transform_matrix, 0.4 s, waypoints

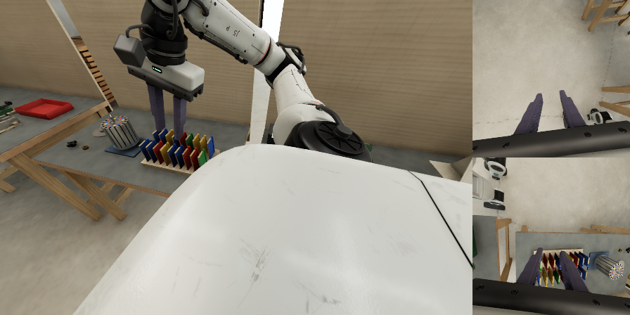R 365 -331 1137, 29 0 -96, 96 0 29, 40. L 368 328 1135, 28 0 -96, 6 -100 1, 40. Base. Head -70 44. Camera 98 -77 1361, 24 -67 -70, -94 -34 0
right matrix: -0.001 0.958 0.288 0.365 1.000 0.001 0.001 -0.331 0.001 0.288 -0.958 1.137; gripper: 0.040
left matrix: 0.957 0.059 0.284 0.368 0.060 -0.998 0.005 0.328 0.283 0.013 -0.959 1.135; gripper: 0.040
base: 0.000 0.000 0.000
head: -1.225 0.772

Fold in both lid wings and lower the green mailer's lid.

right matrix: -0.002 0.958 0.288 0.365 1.000 0.001 0.001 -0.331 0.001 0.288 -0.958 1.137
left matrix: 0.957 0.059 0.284 0.369 0.060 -0.998 0.004 0.327 0.284 0.013 -0.959 1.135
base: -0.021 0.002 -0.178
head: -1.223 0.772
